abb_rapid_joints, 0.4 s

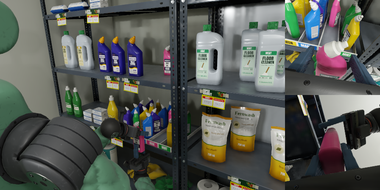R joints 24 20 -48 83 31 94 35, 701 -102 66, 0 0 100, -97 25 0, 36. L joints 25 6 -44 122 -12 -81 32, 713 -105 131, 87 -23 -44, -26 -97 0, 77. Torso joints 694. Base. Camera -236 -583 642, 86 41 -29, 41 -91 -6
T_ROB_R: MoveAbsJ [24.1,20.4,-47.6,82.7,30.9,94.4,35.2], vmax, fine, tool0;
T_ROB_R: g_MoveTo 35.9;
T_ROB_L: MoveAbsJ [24.7,6.1,-44.0,122.3,-11.8,-80.6,32.2], vmax, fine, tool0;
T_ROB_L: g_MoveTo 76.9;
Set_torso [693.5];
Set_base [0.0,0.0,0.0];

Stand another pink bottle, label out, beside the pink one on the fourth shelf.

T_ROB_R: MoveAbsJ [24.1,20.4,-47.6,82.7,30.8,94.3,35.1], vmax, fine, tool0;
T_ROB_R: g_MoveTo 26.4;
T_ROB_L: MoveAbsJ [24.7,6.1,-43.9,122.3,-11.7,-80.7,32.2], vmax, fine, tool0;
T_ROB_L: g_MoveTo 16.3;
Set_base [-0.1,0.0,0.0];
